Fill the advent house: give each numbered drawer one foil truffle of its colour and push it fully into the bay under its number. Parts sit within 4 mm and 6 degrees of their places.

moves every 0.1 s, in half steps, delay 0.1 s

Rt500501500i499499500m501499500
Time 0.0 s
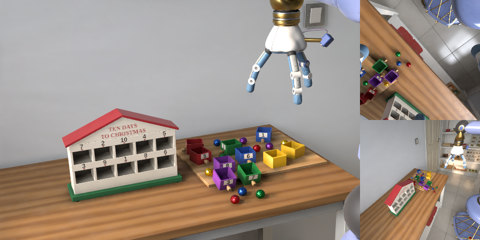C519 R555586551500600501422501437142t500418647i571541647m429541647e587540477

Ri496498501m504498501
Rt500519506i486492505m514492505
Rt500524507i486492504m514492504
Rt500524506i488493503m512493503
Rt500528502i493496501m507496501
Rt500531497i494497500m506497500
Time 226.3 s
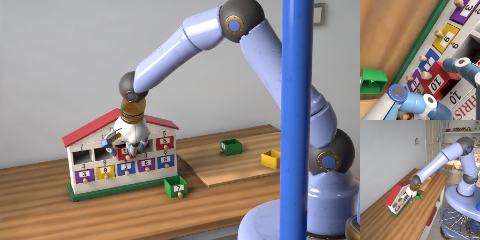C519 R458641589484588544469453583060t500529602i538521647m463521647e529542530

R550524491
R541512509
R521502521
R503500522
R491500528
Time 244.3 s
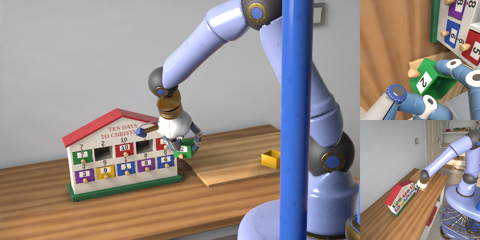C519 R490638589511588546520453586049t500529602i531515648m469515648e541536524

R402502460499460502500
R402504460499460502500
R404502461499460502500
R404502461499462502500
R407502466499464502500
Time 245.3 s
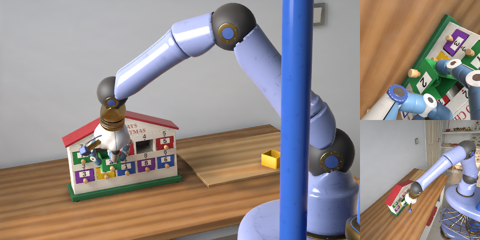C519 R446640577485588544470453583048t500529602i531515648m469515648e524545525

R498498509
R502498501500500503500
hold
hold
R497500510502498501500
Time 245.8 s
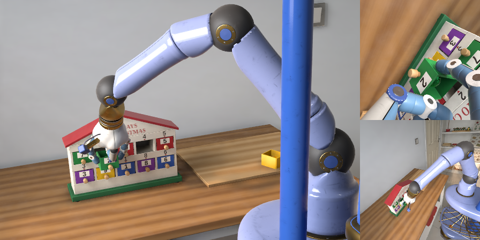C519 R445640579484588544470453583048t500529602i531515648m469515648e523546526

R493500520
R492500524
R492498524
R492498524
R490498525
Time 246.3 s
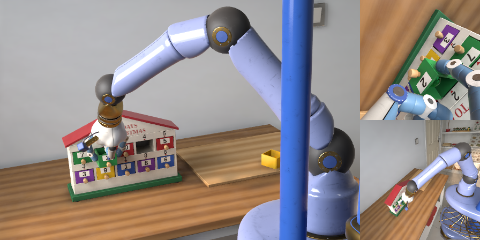C519 R443640584483588544469453583049t500529602i531515648m469515648e522547529

R490500525
R490500523
R496500515
R498498506
hold
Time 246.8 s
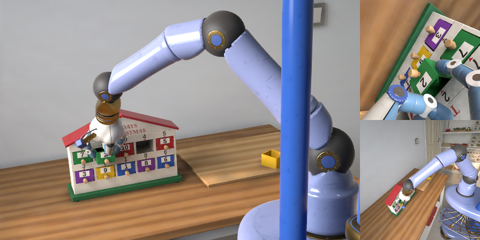C519 R441640590483588544469453583048t500529602i531515648m469515648e520550532

hold
Ri508504500m492504500
Ri510506500m490506500
Ri510506500m490506500
Ri506504499m495504499
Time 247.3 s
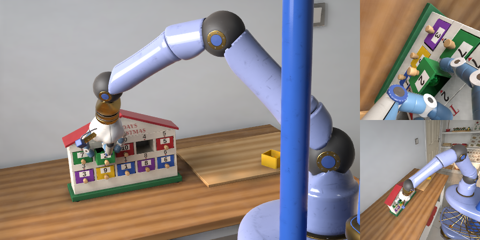C519 R441639590483588544469453583059t500529602i537519648m462519648e520550532

Ri500502499m500502499
Ri497501499m503501499
Ri497500499
Rm502500499
hold
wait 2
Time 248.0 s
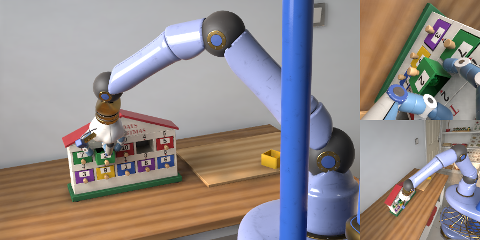C519 R441639590483588544469453583060t500529602i537521647m463521647e520550532

R511502473
R523506450
R540522448
R550538465
R550530491
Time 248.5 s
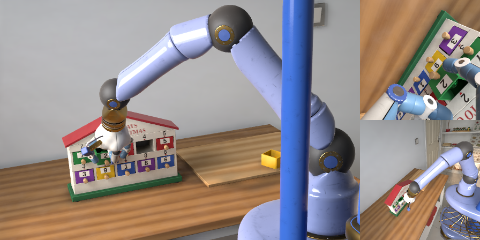C519 R447643581483588544469452582060t500529602i537521647m463521647e523546527

R540512510
R521502521
R504500521
R495496516
R495494514501500498500
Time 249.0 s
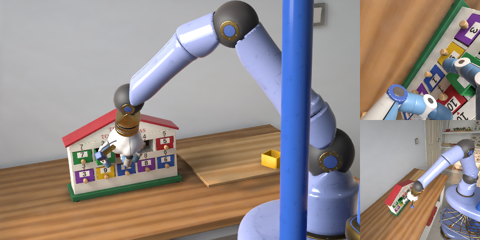C519 R453646584483588544469453583060t500529602i537521647m463521647e526544527

R491496521
R488498529
R491500528
R494500518
R497498508
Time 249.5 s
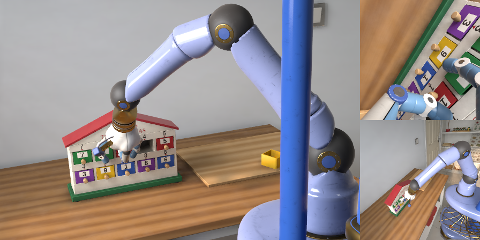C519 R451645590484588545469453582060t500529602i537521647m463521647e524546530

hold
Ri500501500
hold
R501500498
R505496486
R515490474499502502500
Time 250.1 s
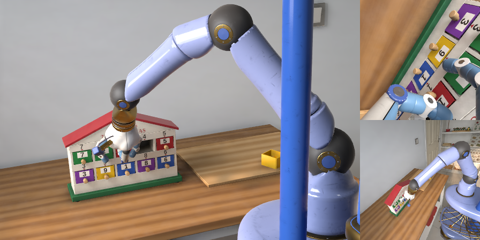C519 R451645590483588545469452582060t500529602i537521647m463521647e524546531

R540484465492514504500
R566482467485528506500
R590486491479548511500
R607492515472564514500
R615494528469572511500
